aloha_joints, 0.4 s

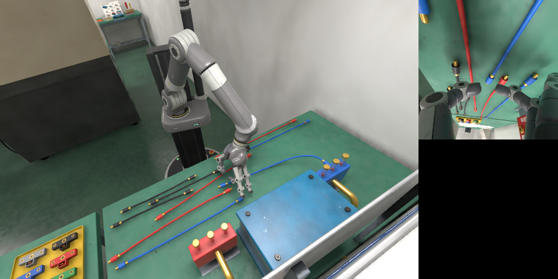R joints -30 30 7 108 -55 64 15, 532 189 51, 19 -41 -89, 88 48 -4, 26, tips 0 -25 158, 30 122 159, 0 24 160, -30 125 157. Torso joints 681. Base. Camera 1047 119 811, -72 3 -70, 16 98 -12
[-0.524, 0.519, 0.121, 1.893, -0.954, 1.109, 0.269, 0.17, 0.000, -0.025, 0.158, 0.030, 0.122, 0.159, 0.000, 0.024, 0.160, -0.030, 0.125, 0.157, 0.681, 0.000, 0.000, 0.000]

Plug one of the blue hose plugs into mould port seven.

[-0.510, 0.563, 0.094, 1.841, -0.918, 1.162, 0.326, 0.17, 0.000, -0.025, 0.157, 0.030, 0.125, 0.156, 0.000, 0.024, 0.160, -0.030, 0.126, 0.157, 0.681, 0.000, 0.000, 0.000]
